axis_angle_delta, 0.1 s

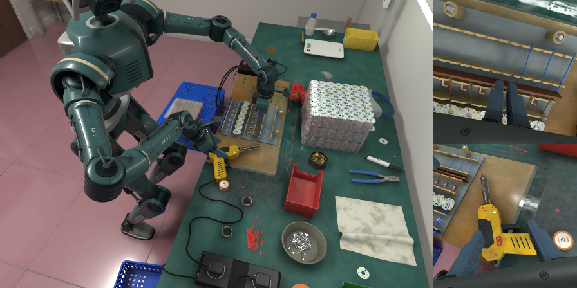R 438 -138 101, 55 31 -78, 48 -88 -1, 62. L 563 113 48, -2 0 -100, -7 -100 0, 7. Base. Camera 550 -822 868, -12 67 -73, 98 19 1

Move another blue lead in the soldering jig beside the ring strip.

right position: 0.0 0.0 0.0; rotation: 0.40 -0.89 0.21 0.1
left position: 2.1 -2.1 -0.4; rotation: 0.11 -0.99 0.00 1.1; gripper: 0.8
base: 0.0 0.0 0.0
